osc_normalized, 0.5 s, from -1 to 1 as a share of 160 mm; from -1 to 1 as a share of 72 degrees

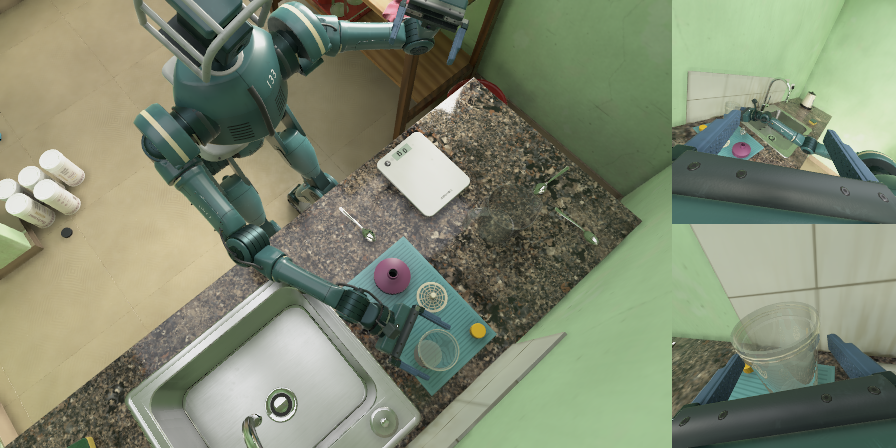R 820 -101 1027, 91 32 -27, 33 -94 0, 110. L 398 257 1353, 45 -89 -7, -88 -45 15, 110. Base. Camera 748 -273 2074, -27 20 -94, 69 72 -4

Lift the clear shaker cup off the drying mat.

[0.013, 0.008, -0.018, 0.006, 0.003, 0.000, -0.27, 0.000, 0.000, 0.000, 0.000, 0.000, 0.000, -1.00, 0.000, 0.000, 0.000]
